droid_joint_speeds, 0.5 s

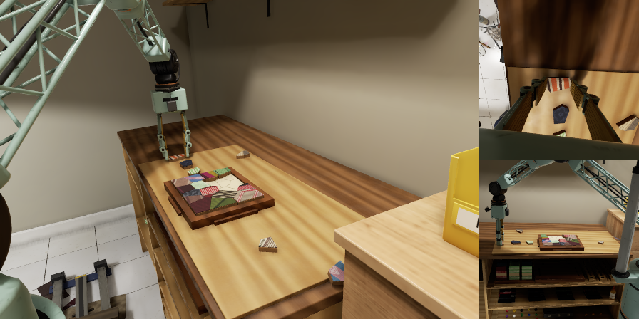R joints -61 53 73 0 55 -25, 494 833 841, 0 0 -100, 100 -7 0, 66. Torso joints 35. Base. Camera 234 -412 1230, 37 87 -33, 91 -41 -7

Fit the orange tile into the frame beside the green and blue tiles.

[0.00, -0.03, -0.01, 0.00, 0.04, 0.02, 0.68, 0.000, 0.000, 0.000, 0.000]
